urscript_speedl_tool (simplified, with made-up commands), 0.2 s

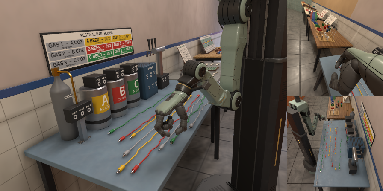R 72 375 648, 3 97 -22, -97 -2 -25, 8, tips 22 37 129, 24 76 130, 8 52 90, -13 48 80. Base. Camera 1309, -3 31 95, 100 9 0

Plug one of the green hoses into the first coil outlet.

speedl(in_tool([0.000, 0.000, 0.000, -0.01, 0.00, 0.04]), a=5)
rq_move(236)
set_thumb([0.000, 0.000, 0.000])
set_index([0.000, 0.000, 0.000])
set_middle([0.000, 0.000, 0.000])
set_ring([0.000, 0.000, 0.000])
set_base([0.015, -0.001, -0.48])
